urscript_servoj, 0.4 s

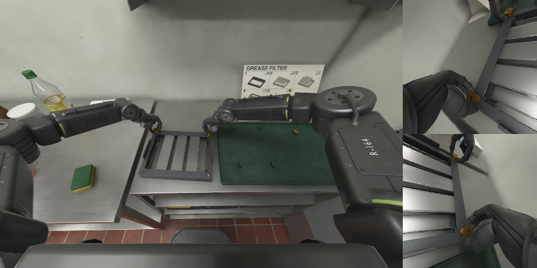R joints 93 25 -118 86 81 -35 24, 567 -43 52, -8 -9 -99, 71 69 -12, 21, tips 13 23 104, 20 57 105, 5 56 105, -8 34 50, -18 33 45. L joints 84 50 -105 85 86 -41 3, 583 237 53, -10 7 -99, -82 55 12, 20, tips 13 -24 104, 20 -57 105, 5 -56 104, -8 -34 50, -18 -33 45. Torso joints 788. Base. Head 0 50. Camera 130 2 573, 64 0 -77, 0 -100 0
servoj([1.6162, 0.4307, -2.0535, 1.4964, 1.4137, -0.6175, 0.4173]) # right
rq_move(189) # right
set_thumb([0.013, 0.023, 0.104]) # right
set_index([0.020, 0.057, 0.105]) # right
set_middle([0.005, 0.056, 0.105]) # right
set_ring([-0.008, 0.034, 0.050]) # right
set_little([-0.018, 0.033, 0.045]) # right
servoj([1.4698, 0.8722, -1.8250, 1.4910, 1.4968, -0.7106, 0.0609]) # left
rq_move(191) # left
set_thumb([0.013, -0.024, 0.104]) # left
set_index([0.020, -0.057, 0.105]) # left
set_middle([0.005, -0.056, 0.104]) # left
set_ring([-0.008, -0.034, 0.050]) # left
set_little([-0.018, -0.033, 0.045]) # left
set_torso([0.788])
set_base([0.000, 0.000, 0.0000])
set_head([0.0004, 0.8801])

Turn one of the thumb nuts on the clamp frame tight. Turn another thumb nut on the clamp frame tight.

servoj([1.5674, 0.3139, -1.9787, 1.5450, 0.9886, -1.1743, 1.7124]) # right
rq_move(235) # right
set_thumb([0.014, 0.036, 0.101]) # right
set_index([0.019, 0.051, 0.104]) # right
set_middle([0.005, 0.049, 0.102]) # right
set_ring([-0.008, 0.034, 0.049]) # right
set_little([-0.018, 0.034, 0.043]) # right
servoj([1.3449, 0.6769, -1.5938, 1.0131, 2.0563, -1.2157, -1.4325]) # left
rq_move(239) # left
set_thumb([0.014, -0.037, 0.100]) # left
set_index([0.019, -0.052, 0.104]) # left
set_middle([0.005, -0.050, 0.102]) # left
set_ring([-0.008, -0.034, 0.049]) # left
set_little([-0.018, -0.033, 0.044]) # left
set_base([0.000, 0.000, -0.0005])
